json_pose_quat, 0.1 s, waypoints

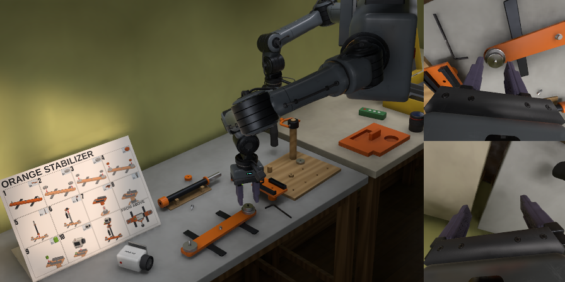R 395 -309 104, 0 0 -100, 0 100 0, 94. L 363 252 63, 0 0 -100, 86 51 0, 41. Base. Camera -32 1708 1049, 29 -84 -46, -95 -30 -6
{"right": {"position": [0.395, -0.309, 0.104], "rotation": [0.000, 0.000, -1.000, 0.000], "gripper": 0.094}, "left": {"position": [0.363, 0.252, 0.063], "rotation": [0.000, 0.493, 0.870, 0.000], "gripper": 0.041}, "base": [0.000, 0.000, 0.000]}

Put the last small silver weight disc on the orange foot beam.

{"right": {"position": [0.395, -0.309, 0.105]}, "left": {"position": [0.348, 0.197, 0.094], "rotation": [0.029, 0.516, 0.856, -0.029], "gripper": 0.046}}
